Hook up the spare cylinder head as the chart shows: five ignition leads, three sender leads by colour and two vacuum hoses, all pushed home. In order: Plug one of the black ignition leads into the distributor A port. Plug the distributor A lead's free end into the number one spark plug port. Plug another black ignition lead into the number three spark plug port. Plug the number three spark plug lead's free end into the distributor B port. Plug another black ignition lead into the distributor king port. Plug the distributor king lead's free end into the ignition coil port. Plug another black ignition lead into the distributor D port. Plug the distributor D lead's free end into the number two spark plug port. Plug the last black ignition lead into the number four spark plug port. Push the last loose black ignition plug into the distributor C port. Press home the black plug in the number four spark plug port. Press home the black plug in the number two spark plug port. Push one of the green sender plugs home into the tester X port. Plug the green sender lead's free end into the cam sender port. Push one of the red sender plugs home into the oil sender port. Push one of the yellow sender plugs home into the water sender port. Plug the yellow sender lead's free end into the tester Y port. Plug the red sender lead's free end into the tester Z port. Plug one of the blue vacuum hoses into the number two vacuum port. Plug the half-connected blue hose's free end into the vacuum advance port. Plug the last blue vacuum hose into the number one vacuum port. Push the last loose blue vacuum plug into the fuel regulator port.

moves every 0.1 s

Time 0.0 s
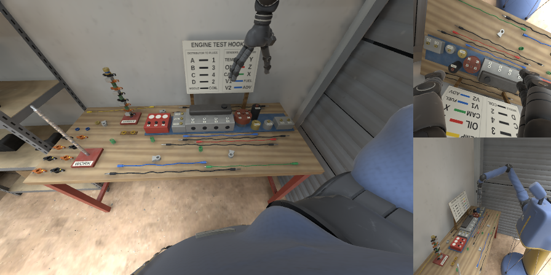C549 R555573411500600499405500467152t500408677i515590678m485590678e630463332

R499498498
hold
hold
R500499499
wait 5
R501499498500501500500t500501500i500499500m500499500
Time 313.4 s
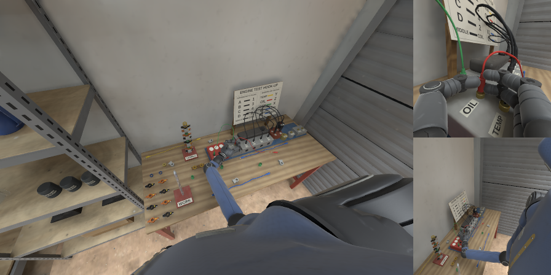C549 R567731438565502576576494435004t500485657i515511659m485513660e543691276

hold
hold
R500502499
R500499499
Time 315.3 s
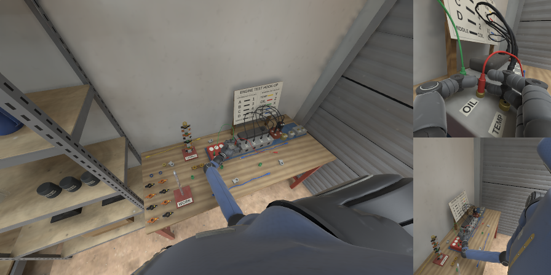C549 R567732437565503576576494435017t500479658i515519660m485520660e543691275

R500496500495500503500
R500495500492500505500
R501494501490499506500e506501496
R501495501491499506500e506501498
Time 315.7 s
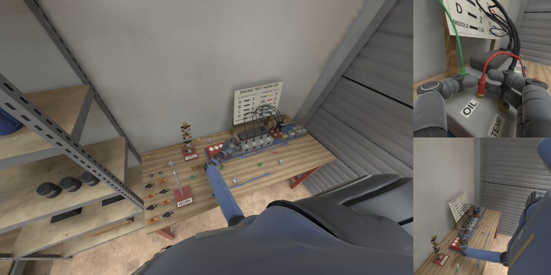C549 R567731438565512575576493436016t500480658i515519660m485519660e544692273

hold
hold
hold
hold
Rt500504500i500495500m500496500
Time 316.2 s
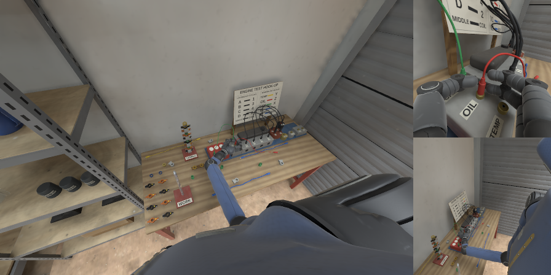C549 R567731438564520575577492437016t500480658i515519660m485519660e544692272

R499498498
Rt500504500i500495500m500496500
Rt500499500i500495500m500495500
Ri500495500m500501500
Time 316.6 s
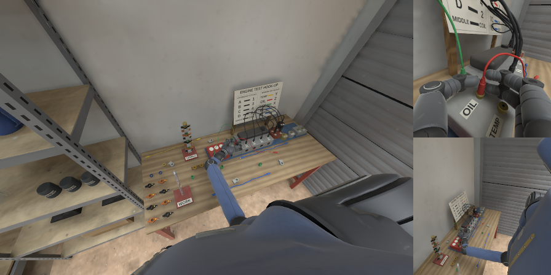C549 R567731438563520575577492437009t500483659i515514660m485516660e544692272

Ri500495500m500501500
Ri500495500
Ri500494500
Ri500494499
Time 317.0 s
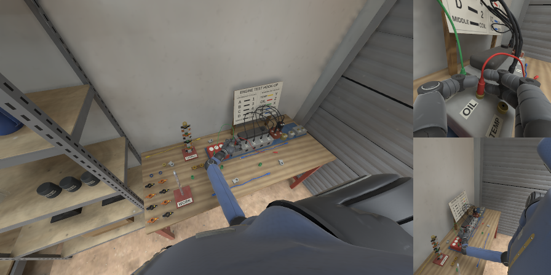C549 R567731438563520575577492437009t500481659i515510661m485516660e544692272

Rt500506497i500496497m500496498
Rt500509496i500494496m500493497
Rt500513494i500491494m500490496
Rt500513493i500489494m500491496
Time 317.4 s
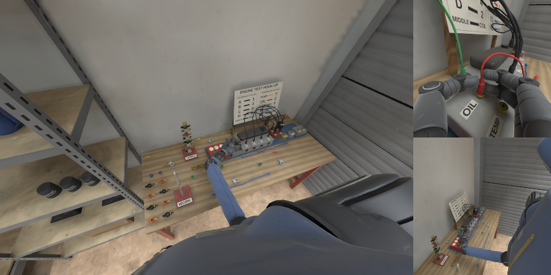C549 R567731438563520575577492437005t500483658i515509660m485514659e544692272

hold
R500499499t500511494i500490495
hold
hold
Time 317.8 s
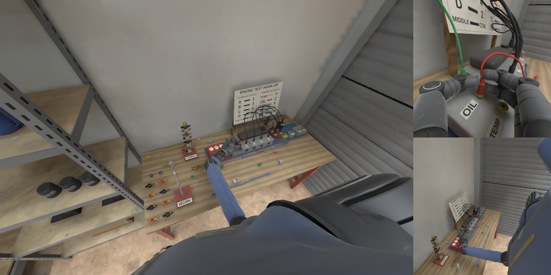C549 R567731438563520575577492437004t500484658i515509660m485514659e544692272

Rt500513493i500489494m500490496
Rt500514492i500488493m500489495
R500500499t500516491i500486492m500488494
R500501499
R500503499
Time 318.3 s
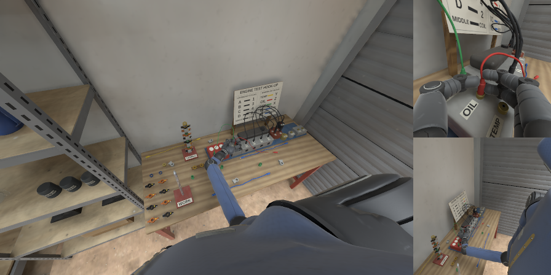C549 R567731438563520575577492437004t500485658i515508660m485514659e544692273

R500505499
R500508498
R500509498
R500510498
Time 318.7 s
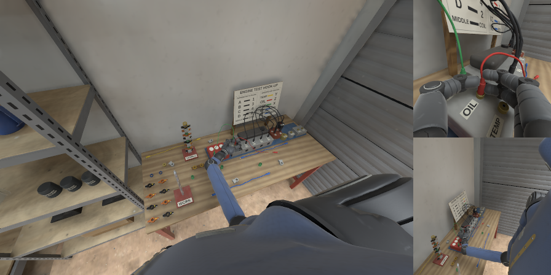C549 R568731439563520575577493437004t500485658i515509660m485514659e544692274

R500508498
R500506498
R500505498
hold
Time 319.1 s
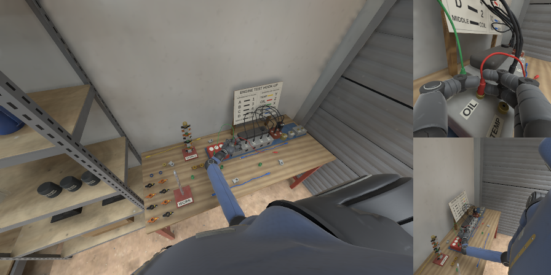C549 R568731439563520575577493437004t500485658i515509660m485514659e544692273

hold
Rt500513493i500488494m500489495
Rt500505497i500498497m500497498
R499504498t500495500i500509499m500505500
Rt500492502i500512500m500508501
Rt500491502i500512500m500508501
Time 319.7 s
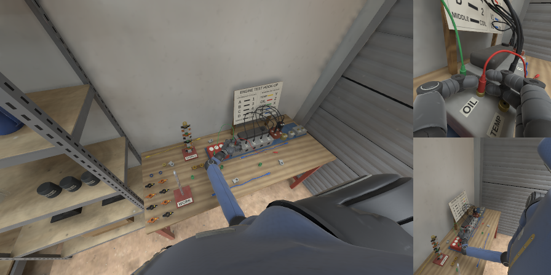C549 R567733438563520575577492437016t500480658i515517660m485519659e544692273

Rt500494501m500505501
R500497498t500498499i500503500
Rt500501499
Rt500501500i500499500
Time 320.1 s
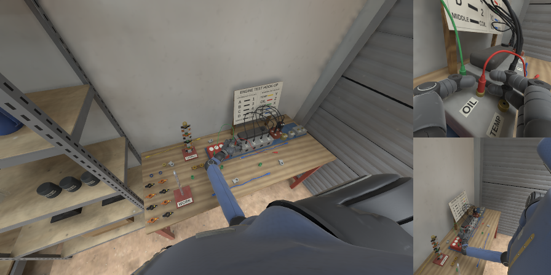C549 R567732438563520575577492437023t500476658i515522660m485522660e544692272

R499498499m500499500
R499497499
R499496499
hold
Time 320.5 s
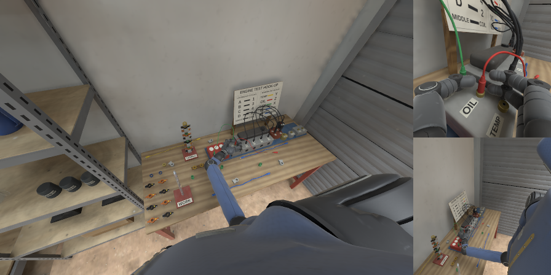C549 R567732438563520575577492437022t500477659i515522660m485521660e544692272

R499497498
R498496497
R496496494
R490493488
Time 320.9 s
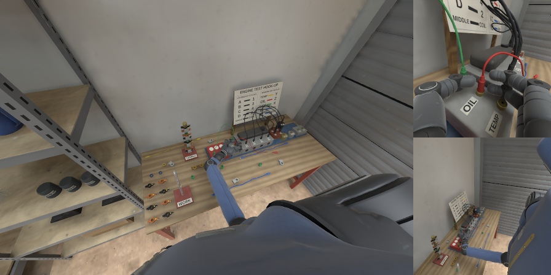C549 R566731436563520575577492437022t500477659i515522660m485521660e544692271

R482487479
R481480473501497500500e505503472
R485476469503490500500
R496476471506483500500
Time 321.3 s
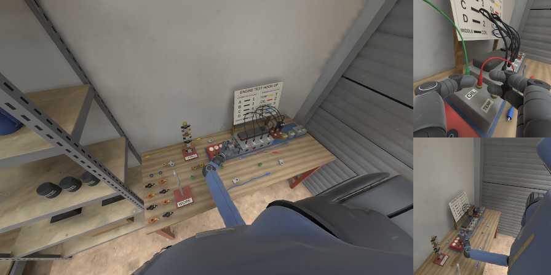C549 R560723425556519581583494444022t500477659i515522660m485521660e547693258

R505480475508477500500m500501500
R511484479508473499500e591493449
R512487481508472499500e595486456
R511486482508472500500
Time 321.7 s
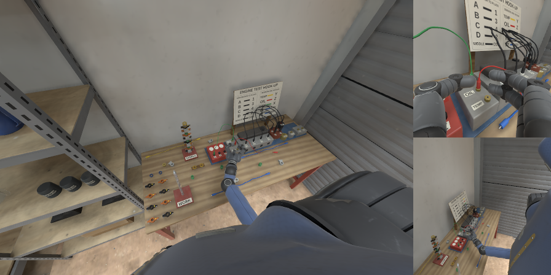C549 R562716418524510597597498476022t500477659i515522660m485522660e579691238

R508484482506472501500
R505482483502473501500
R492475486491477500500
R478468489480481498500e573467511
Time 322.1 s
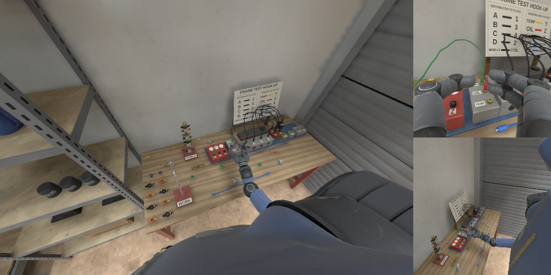C549 R560708412491516598600500509022t500477659i515522660m485522660e613679230

R469466492479482496500e568467525
R467469494483480496500e567464538
R468472495486477496500
R470474496487476495500
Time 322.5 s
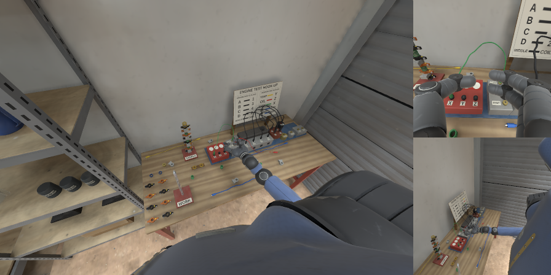C549 R546697409467539586593499536022t500477659i515522660m485522660e639666243

R471476497488476495500
R472477498489477494500
R472478499490476493500
R473478501491477493500
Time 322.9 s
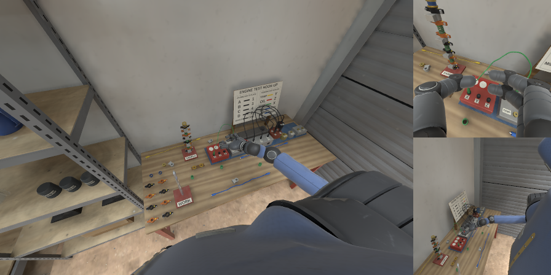C549 R535690407449552569579498561022t500477659i515522660m485522660e656650268

R477481502492479493500
R480483503493482493500
R482483504493483494500
R483484505494484494500
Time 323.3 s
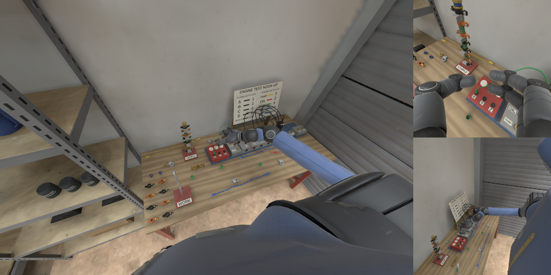C549 R525683407439562549561498579022t500477659i515522660m485522660e659639292

R484485507495484493500
R484486508495484493500
R485486509496485494500
R485486510496485494500
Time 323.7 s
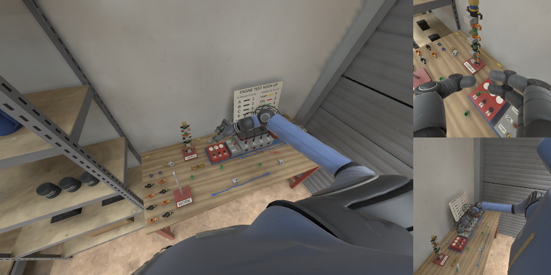C549 R519679410436570531542498591022t500477659i515522660m485522660e654634312

R485486511497485493500
R485486513497485492500
R486487514497485492500
R486488515498485492500
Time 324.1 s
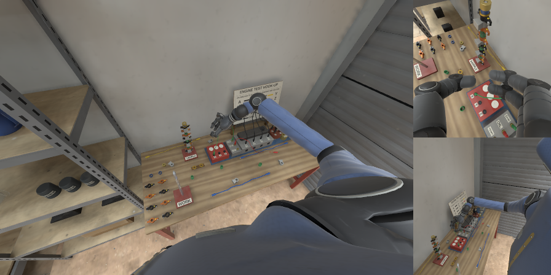C549 R512674415439578513519499598022t500477659i515522660m485522660e643630330

R486489517499485492500
R487490519499484492500
R487490518499484492500e464480545
R488493517500485492500e471471543
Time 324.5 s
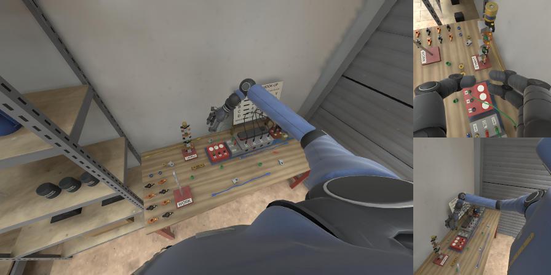C549 R507671423446584499496499600022t500477659i515522660m485522660e629624348

R489496516501486492500e477463540
R490499516501486493500e480459537
R490499516501486493500e478459535
R490502517502485493500e474460534
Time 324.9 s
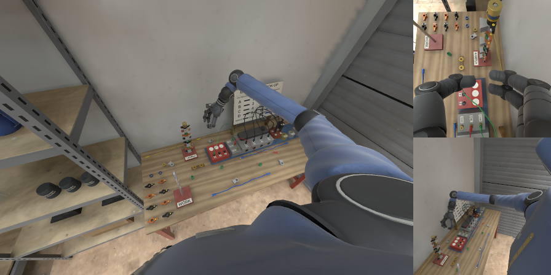C549 R504671430455589489475499597022t500477659i515522660m485522660e620608364

R489507518503483492500e468462533
R489511519503482491500e462463532
R488515520504480491500e455466531
R486520523506475490500e445467530
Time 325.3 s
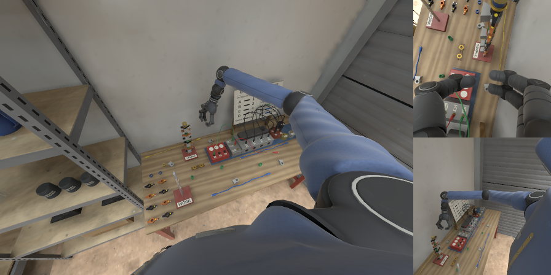C549 R500676437468593483452499588022t500477659i515522660m485522660e605593377

R485526523508472489500e439465529
R486529521510471489500e441463525
R488531519511471490500e446466519
R489532518512471492500e450470515
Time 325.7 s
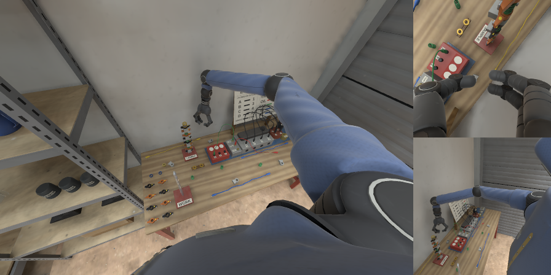C549 R496689447488598485420500560022t500477659i515522660m485522660e582578387

R490533516512470493500e456481509
R491534515513470495500e464495506
R490536513513470496500
R490538513513470498500
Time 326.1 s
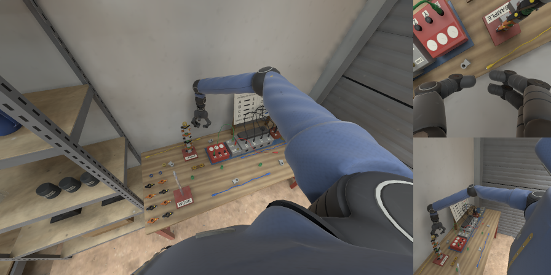C549 R492706456500600501401500515022t500477659i515522660m485522660e568573390

R490539513512470499500e487523497
R491541513511470500500e490525496
R491546513509470501500e485527496
R490552514506469502500e476531494
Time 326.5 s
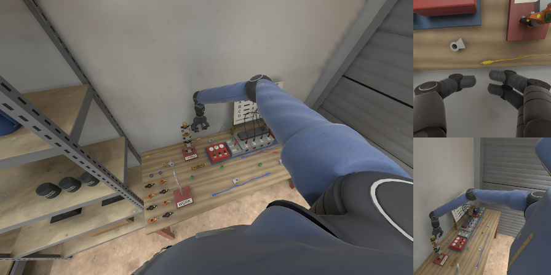C549 R490722463498599512403501477022t500477659i515522660m485522660e562581389

R490547513504474502500
R492536509503482501500
R495521503502490501500
R498509498
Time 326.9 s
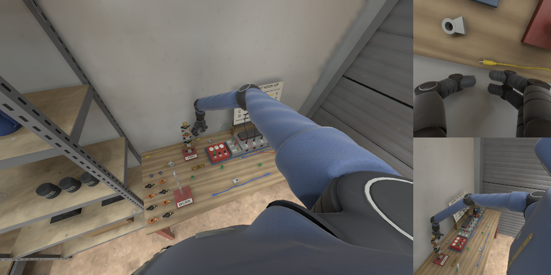C549 R487738468493599513414501450022t500477659i515522660m485522660e553590386

hold
hold
R499499498
R500504497500501500500
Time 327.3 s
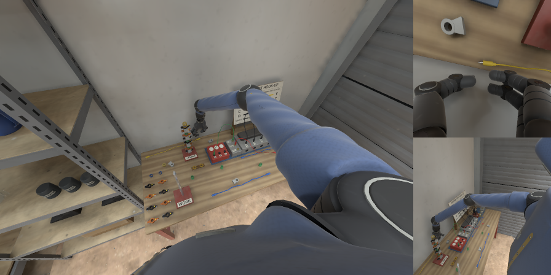C549 R487738468492599514413500450022t500477659i515522660m485522660e553591387

R502513495500502500500
R504522493500503500500
R505527492501504500500
R504527492501503500500
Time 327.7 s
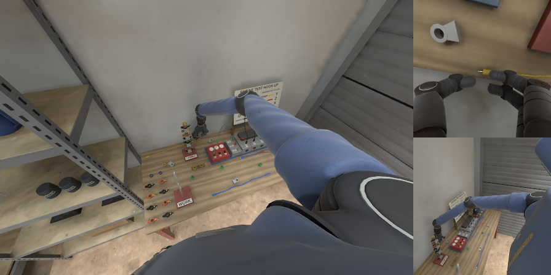C549 R489748465493599514411500454022t500477659i515522660m485522660e552597385

R502522495501502500500
R500514497
R500508498
R501503496500501500500
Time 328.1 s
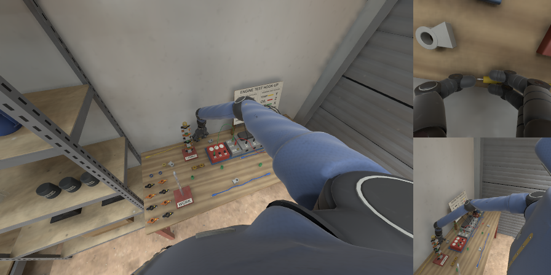C549 R489755464493599514411500455022t500477659i515522660m485522660e550603382

R503501492499501499500
R505499488497502499500
R506498484496503499500e498500500
R507499482496504498500m500500501
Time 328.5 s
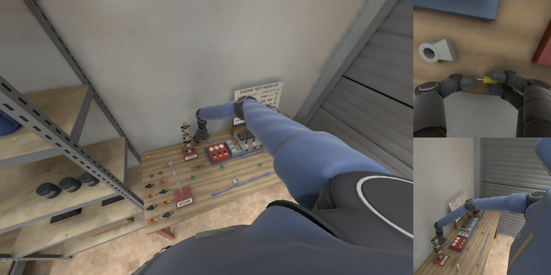C549 R491755460494599511409500458022t500477659i515522660m485522660e552602383

R507499481496503498500
R506499483496503498500
R505498487497502498500
R503494491498501499500i500500501
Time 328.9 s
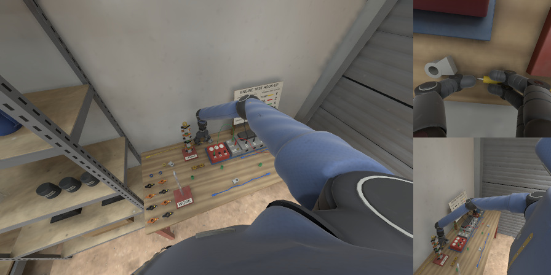C549 R494755454498600506408500462022t500477659i515522660m485522660e554601383

R501487495
R501479498499506500500
R500472499499515500500
R502472500498524500500
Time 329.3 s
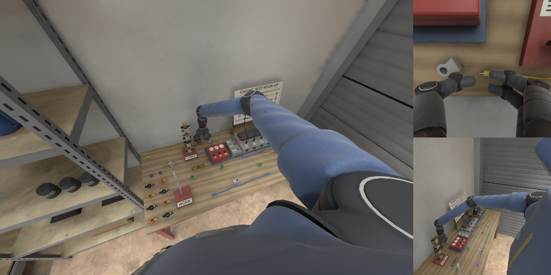C549 R494746453498600506403500476022t500477659i515522661m485522661e559597385

R503477500497532500500
R503481501496537500500e494504499
R502483500496539500500e493505499
R501486500497539500500e494508498
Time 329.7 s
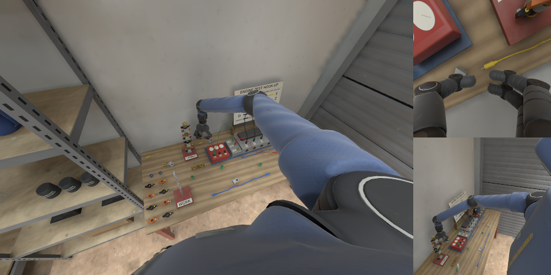C549 R496738454500600501404499529022t500477659i515522661m485522661e561596385

R499491498498539500500e495512496
R497493498499539500500e495513495
R496496497500539500500e494514495
R493498497500538500500e491514495
